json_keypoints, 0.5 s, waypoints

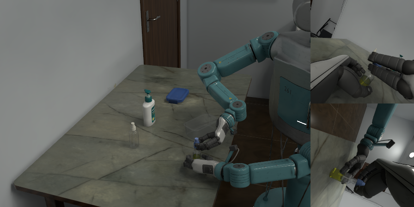R 572 -56 94, 85 -34 -40, 41 91 10, 19, tips 16 29 124, 22 61 126, 5 63 125. L 582 -53 37, -28 -91 -31, -96 29 0, 42, tips 15 -18 124, 21 -75 125, 4 -76 125. Camera 1168 910 866, -35 -81 -46, -91 42 -4
{"right": {"points": [469.8, -14.5, 141.8, 564.1, -73.0, 92.3, 579.9, -38.0, 96.0], "thumb": [16.0, 28.6, 124.4], "index": [21.9, 61.2, 125.7], "middle": [4.6, 63.2, 125.2]}, "left": {"points": [615.1, 56.3, 74.9, 551.9, -43.4, 37.4, 611.1, -61.7, 37.1], "thumb": [15.1, -18.4, 124.2], "index": [21.0, -75.1, 125.3], "middle": [4.3, -75.6, 124.9]}}

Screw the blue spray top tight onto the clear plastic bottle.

{"right": {"points": [470.0, -14.5, 129.2, 567.1, -66.7, 80.3, 577.2, -44.3, 82.7], "thumb": [17.3, 41.2, 121.1], "index": [20.9, 50.8, 122.1], "middle": [4.1, 61.2, 124.3]}, "left": {"points": [615.3, 56.9, 74.8, 552.0, -42.8, 37.3, 611.5, -61.1, 37.0], "thumb": [15.3, -17.9, 124.1], "index": [21.0, -75.1, 125.2], "middle": [4.3, -75.9, 124.8]}}
